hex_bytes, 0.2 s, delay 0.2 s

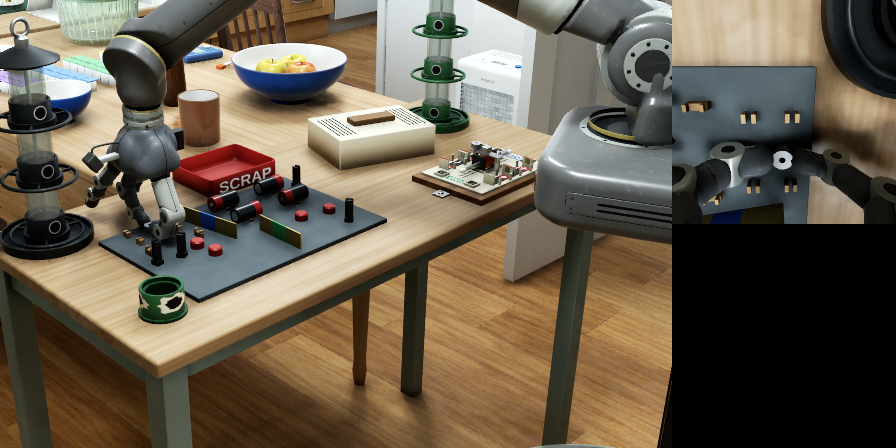R -286 631 1346, -3 100 3, -67 -4 74, 14, tips 0 -21 158, 30 124 158, 0 16 160, -30 121 160. Base. Camera 1403, 0 42 91, 100 -1 0

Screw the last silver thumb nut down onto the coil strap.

7EF80176A8027FD81DFFF80081E8078007BD8388007DF8038007C881C800800800
